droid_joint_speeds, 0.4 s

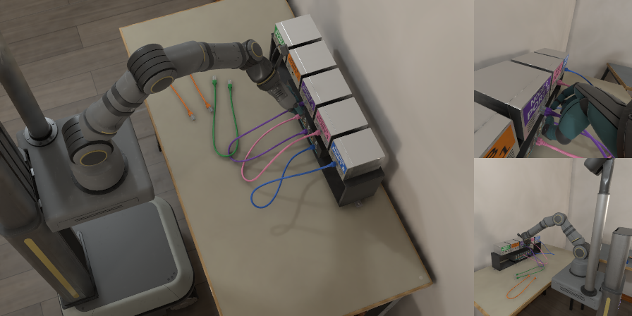R joints -1 37 13 92 107 -53 -18, 618 -18 948, 59 0 -81, -2 -100 -1, 7, tips 12 25 91, 15 52 93, 5 37 53. Torso joints 547. Base. Camera 130 -761 2351, 17 42 -89, 94 -35 2

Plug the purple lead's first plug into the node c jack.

[0.00, -0.01, 0.00, 0.01, 0.00, 0.00, 0.01, 0.91, 0.005, 0.004, -0.001, 0.000, 0.002, -0.003, 0.000, 0.001, 0.021, 0.000, 0.000, 0.000, 0.000]
